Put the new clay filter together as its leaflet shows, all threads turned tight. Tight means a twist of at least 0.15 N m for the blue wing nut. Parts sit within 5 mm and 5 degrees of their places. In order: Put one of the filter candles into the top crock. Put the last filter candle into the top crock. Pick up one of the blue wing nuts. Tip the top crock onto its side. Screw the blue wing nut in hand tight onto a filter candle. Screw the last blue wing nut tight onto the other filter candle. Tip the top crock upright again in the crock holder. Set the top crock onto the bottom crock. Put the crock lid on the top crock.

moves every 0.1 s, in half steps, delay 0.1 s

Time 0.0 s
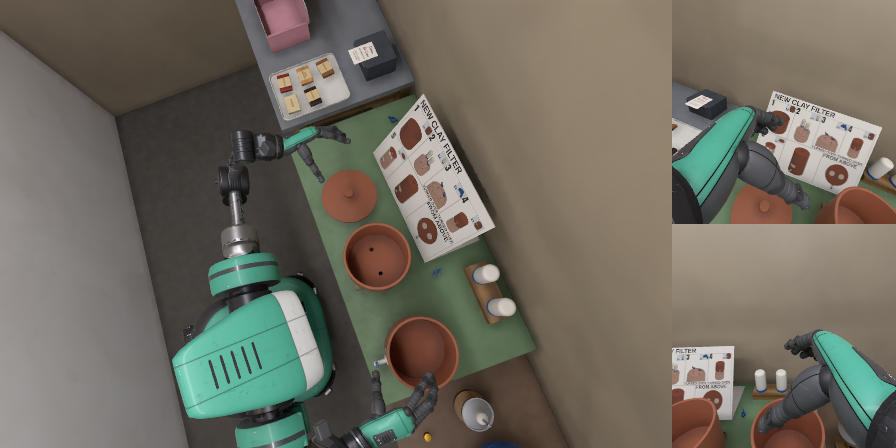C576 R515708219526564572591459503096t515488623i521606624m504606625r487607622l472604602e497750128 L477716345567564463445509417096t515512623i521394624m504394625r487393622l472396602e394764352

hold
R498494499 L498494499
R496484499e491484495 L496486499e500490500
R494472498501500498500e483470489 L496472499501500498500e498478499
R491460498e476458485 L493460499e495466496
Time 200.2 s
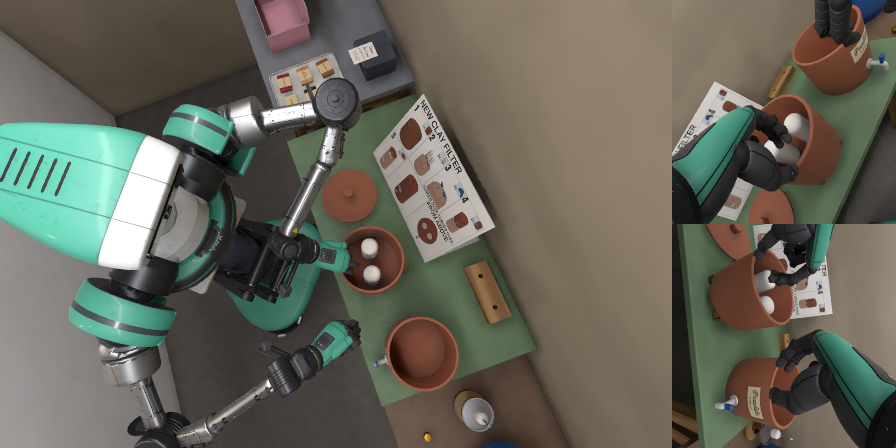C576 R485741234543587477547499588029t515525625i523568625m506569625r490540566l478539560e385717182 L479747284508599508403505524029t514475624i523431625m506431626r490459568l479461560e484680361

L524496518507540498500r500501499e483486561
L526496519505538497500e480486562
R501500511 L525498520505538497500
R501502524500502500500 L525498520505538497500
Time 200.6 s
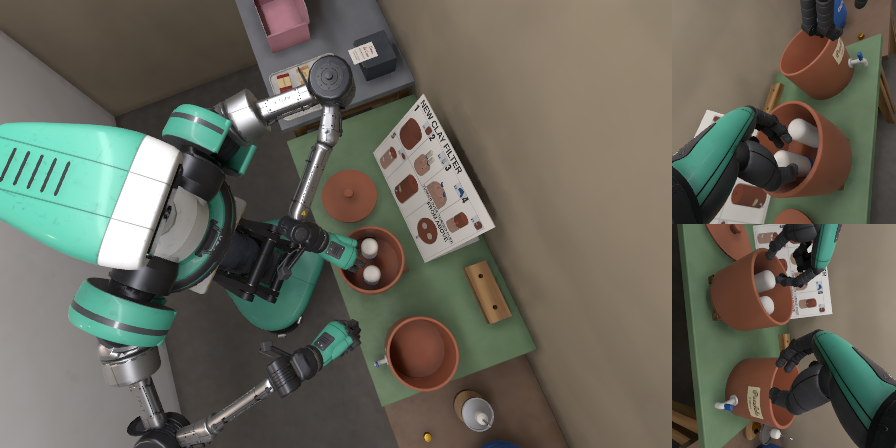C576 R485741234543587477547499588029t515525625i523568625m506569625r490540566l478539560e385716182 L484746288513599511413506549029t514475624i523431625m506431626r490460567l479461560e481677373

R501502540 L525496520505540497500
R502502548498504499500 L525498520505540497500
R504502555498504499500 L525498520505538497500
R503504557498504499500 L526498522507538495500
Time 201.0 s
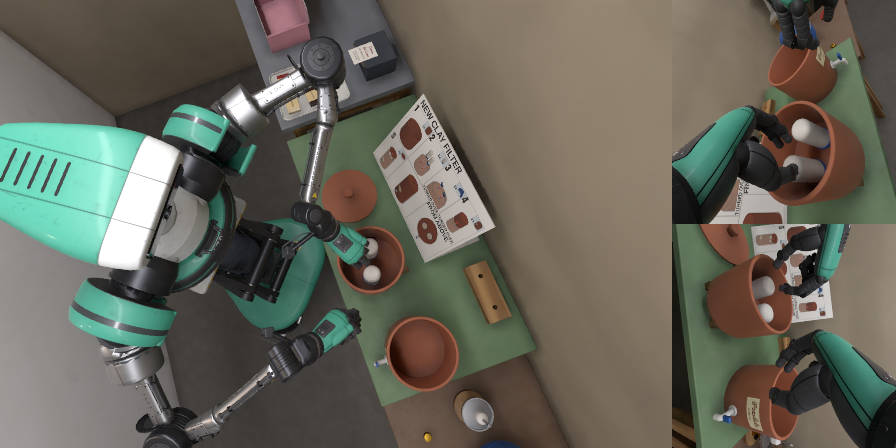C576 R486742242543587476549500587029t515525625i523568625m506569625r490540566l478539560e388719184 L489746291518598511430505571029t514475624i523431625m506431626r490460567l479461560e476677385

R501504558500504500500 L525498520507538495500
R501504558500504500500 L525498520507540498500
R503504557500504500500e524512515 L525498520507538498500e475496534
R501504555500504500500e537518528 L527496520505538497500e476494529
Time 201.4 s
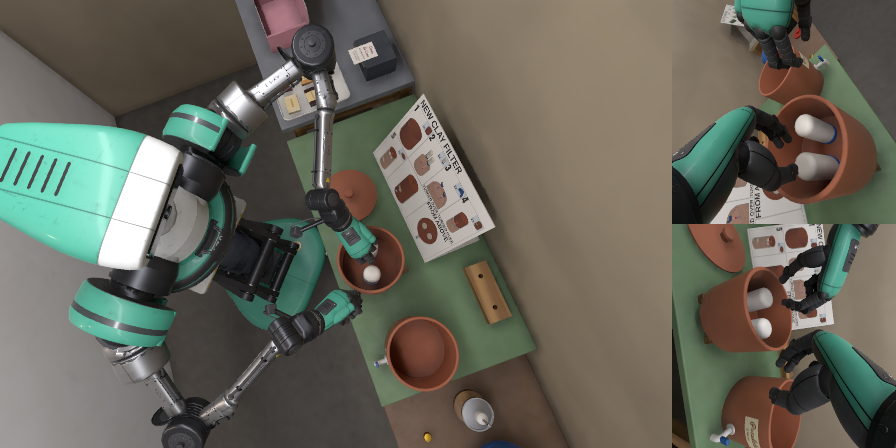C576 R486743253542587475551500586029t515525625i523568625m506569625r490540566l478539560e396723189 L495746295522597510452502588029t514475624i523431625m506431626r490460567l479461560e470678394

R503502557498504499500e539520532 L525496520507538495500
R501506558500504500500 L525498520505540497500
R503504549 L527496520505540497500
R501510543500502500500 L526498522505538497500
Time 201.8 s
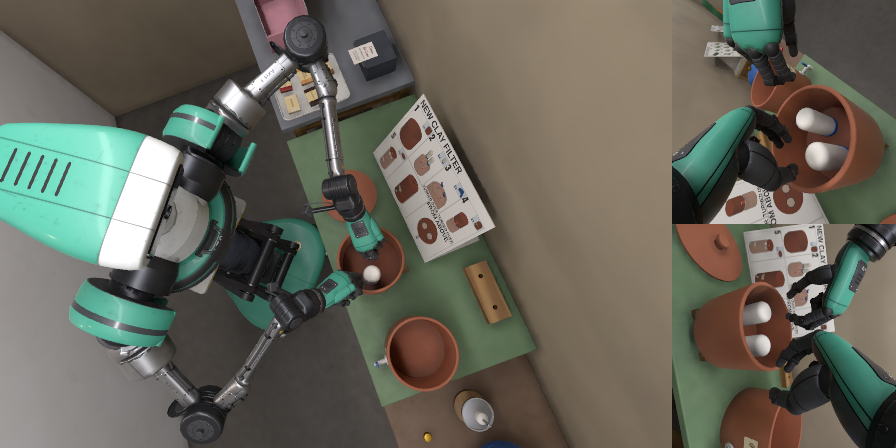C576 R487744266542587473554500584029t515525625i523568625m506569625r490540566l478539560e405727196 L500745300527596507480498598029t514475624i523431625m506431626r490460567l479461560e465678400

R500516528 L525498520507538495500
R500522516500502500500 L525498520507540495500
R499522507 L527498520507540495500
R499518502 L527498520507538495500
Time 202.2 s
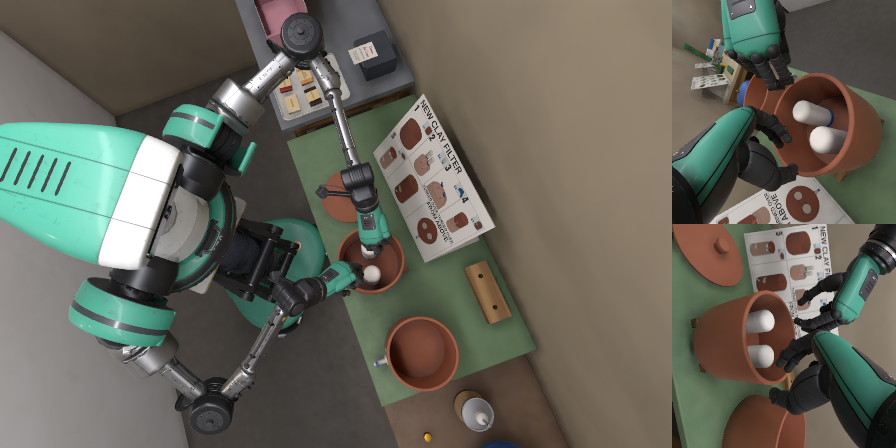C576 R487748270541587473555500584029t515525625i523568625m506569625r490540566l478539560e406729199 L506745304531595503507494600029t514475624i523431625m506431626r490460567l479461560e464678401

R500510500 L525498520504536493500
L523500522498536490500
R500500500 L519502521493536489500
L517508520490536487500
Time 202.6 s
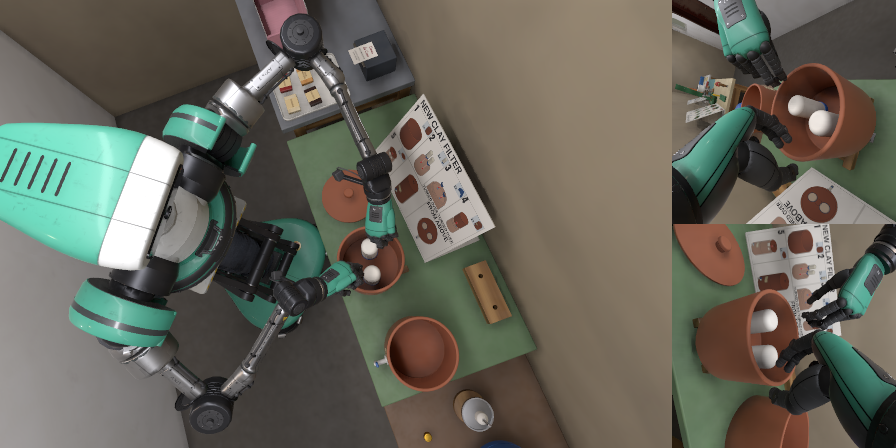C576 R487749270542587473555500584029t515525625i523568625m506569625r490540566l478539560e406730199 L510745307536593496528494596029t514475624i523431625m506431626r490460567l479461560e463680402

L513512513486534486500
L507518511486532486500
L502518507489526488500
L500516503492518491500
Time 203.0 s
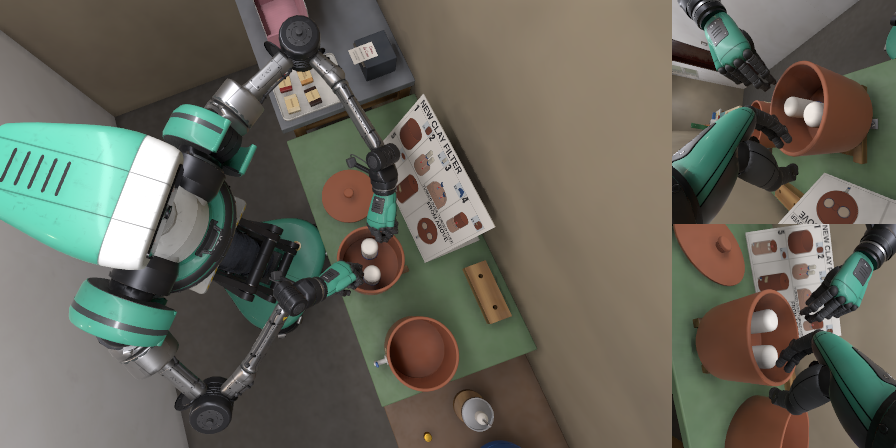C576 R487749270542587473555500584029t515525625i523568625m506569625r490540566l478539560e406730199 L512747309541589478549499587029t514475624i523431625m506431626r490460567l479461560e461684405

L500510500495510496500
hold
hold
hold
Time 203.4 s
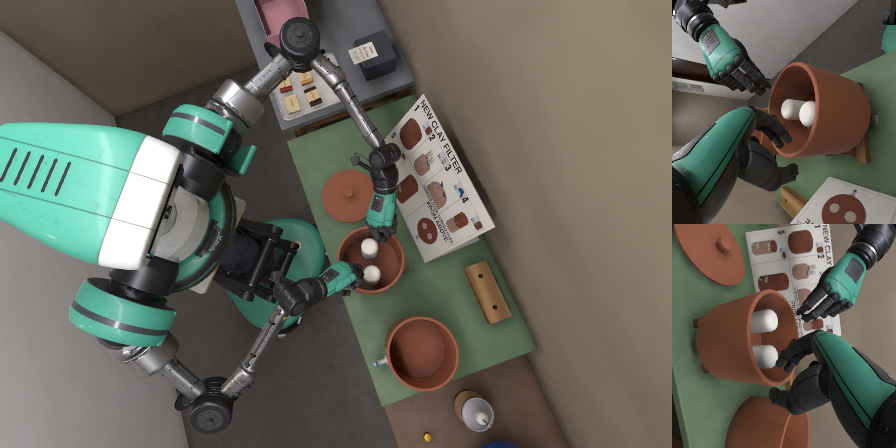C576 R487749270542587473555500584029t515525625i523568625m506569625r490540566l478539560e406730199 L512749308541587473555500584029t514475624i523431625m506431626r490460567l479461560e461685405

hold
hold
L498500499
L498502499
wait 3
R500510500t500506500i500496500m500496500 L500510500t501496500i500503500m500505500
R498522499t500507500i500495500m500495500 L499522502t501495500i500504500m500506500e505496497
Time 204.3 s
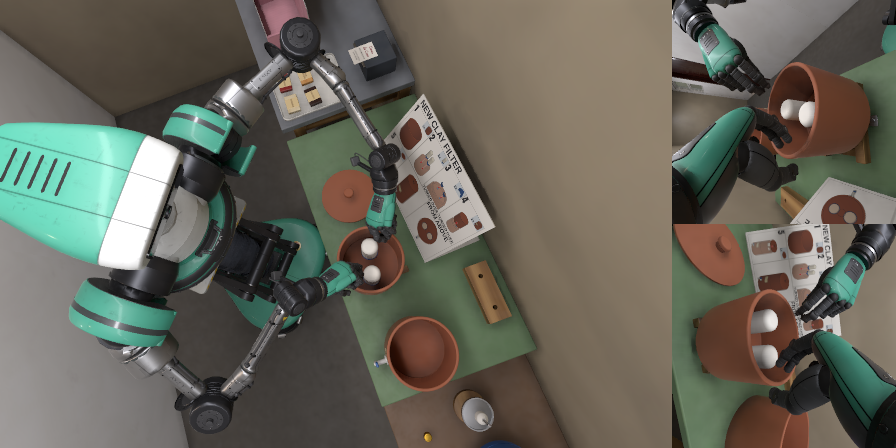C576 R487749270542587473555500584029t515525625i523568625m506569625r490540566l478539560e406730199 L512749308541587473555500584029t514475624i523431625m506431626r490460567l479461560e461685405

R498536499i500495500m500495500 L497536500i500504500m500506500
R498544499t500505500i500495500m500495500 L499542502t500496500i500505500m500506500
R498546499t500505500i500495500m500495500 L497546500t500496500i500504500m500506500
R498546499t500505500i500495500m500495500 L499546502t500496500i500505500m500506499
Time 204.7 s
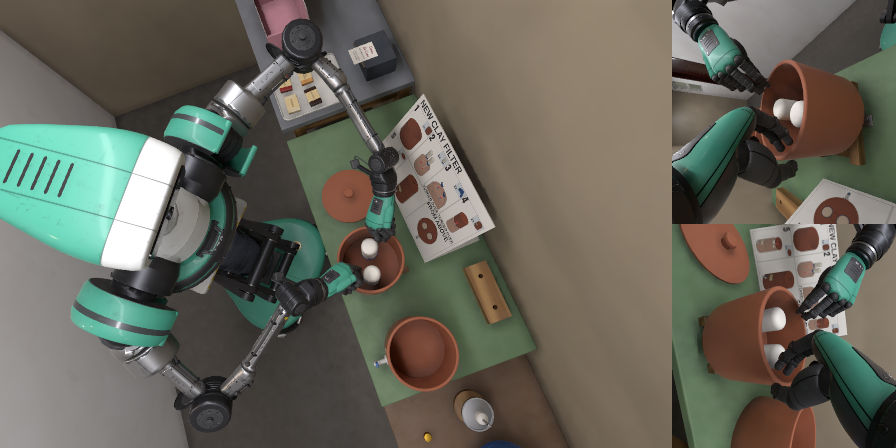C576 R487755270541587473555500584016t515532625i524563625m506563625r490540566l478539560e404732199 L512755308541587473555500584019t515470624i523436625m506438626r490460567l479461560e462686404

R498538499t500505500i500495500m500495500 L497538500t500496500i500505500m500501499
R498528499t500505500i500495500m500495500 L499528502t500496500i500505500
R498514499t500505500i500494500m500499500 L502516501t500496500i500499500
R498506499t500506499i500500499m500500499 L502506501t500496500i500499499
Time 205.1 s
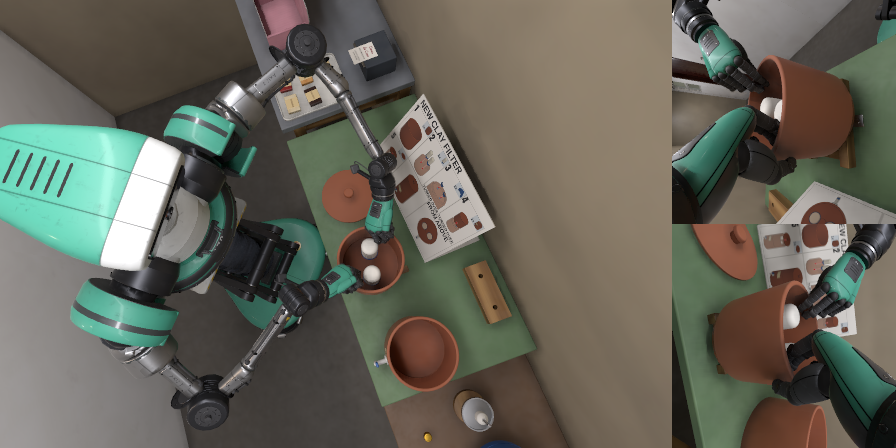C576 R487763270542587473555500584005t515538625i524557626m507558626r490540566l478539560e401735199 L511763308541587473555500584010t515465624i524440626m506440625r490460567l479461560e463688403

Rt501513495i498493497m499492496r500500499l500500499 Lt500496500
Rt503525488i497486494m499485493r500500497l501500497 Lt499496500
Rt505533481i496480491m498480490 Lt499496500i500499500
R500500500t505532482r500500497 Lt500499500i500499500
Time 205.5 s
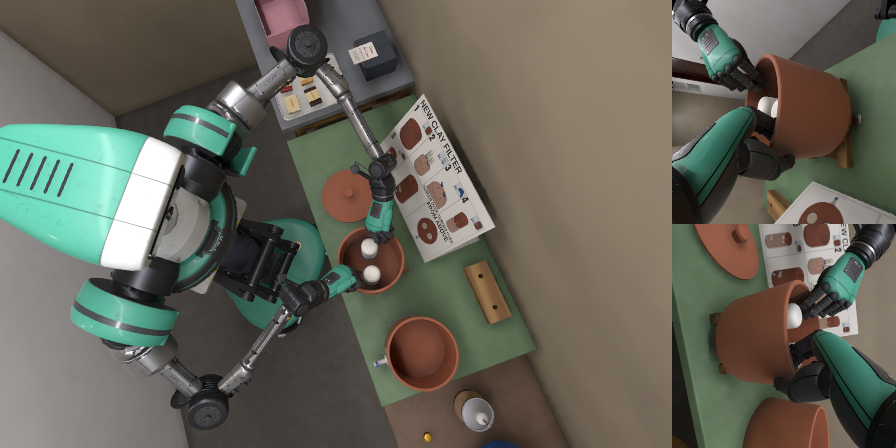C576 R487764269542587473555500584001t515541624i524556626m507557625r490540564l479539558e400735199 L511764308541587473555500584006t515460624i524439625m506439625r490460567l479461560e464688403

Rr500500497l501500498 Lt501492497i499504499m500505498r500500498l500500499
Rm495483491l500500498 Lt503480490i498511496m500511495r500500497l500500498
Ri493483492r500500497l500500498 Lt504469483i497517494m499516492l501500497
Rr500500497l500500498 Lt504470483i498516494m499517492r500500497
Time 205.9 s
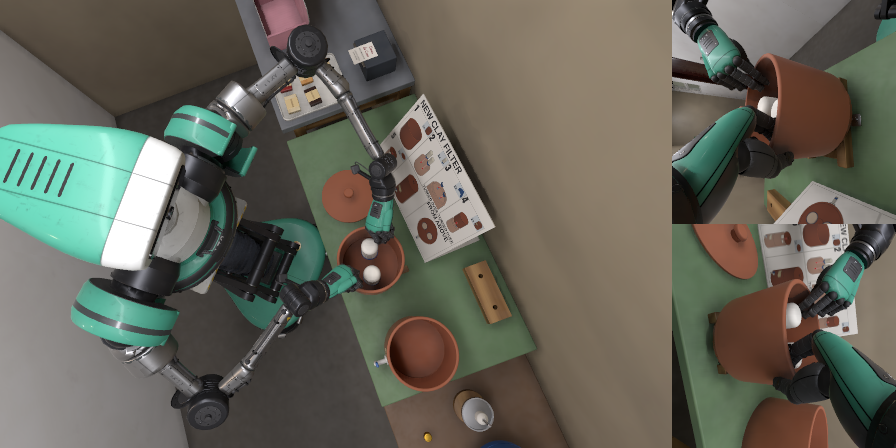C576 R487764269542587473555500584000t517541624i527555625m510556625r490540561l479539555e401735199 L512764308541587473555500584002t515457623i523439625m506440625r490460565l479461558e464688403

R497492500 L497490500i498516494r500500497l501499497
R498482499i499482492r500501498l500501498 L498480499m499516492r500500497
R500464497 L498462499r500500497l500500498
R500442497 L500442497r500500497l500500498
